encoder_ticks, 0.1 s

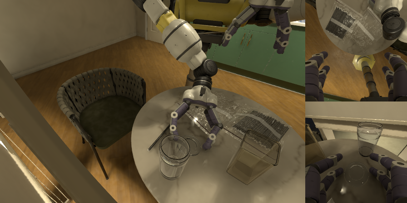R joints 106 0 -130 86 -141 60 28, 954 32 53, 87 0 -50, 0 -100 0, 98, tips 29 -61 235, 29 62 235, -29 64 235, -29 -63 235. L joints 122 39 -93 113 -61 96 -15, 531 210 333, 0 0 -100, 0 -100 0, 202, tips 29 117 235, 29 -117 235, -29 -117 235, -29 117 235. Torso joints 514. Camera 1365 -20 573, -73 -22 -65, -30 95 3
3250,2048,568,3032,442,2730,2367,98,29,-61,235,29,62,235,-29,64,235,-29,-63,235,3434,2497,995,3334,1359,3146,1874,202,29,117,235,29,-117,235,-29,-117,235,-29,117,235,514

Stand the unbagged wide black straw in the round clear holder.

3265,2052,578,3037,466,2733,2351,77,29,-49,235,29,50,235,-29,52,235,-29,-51,235,3434,2497,995,3334,1359,3146,1874,202,29,117,235,29,-117,235,-29,-117,235,-29,117,235,514
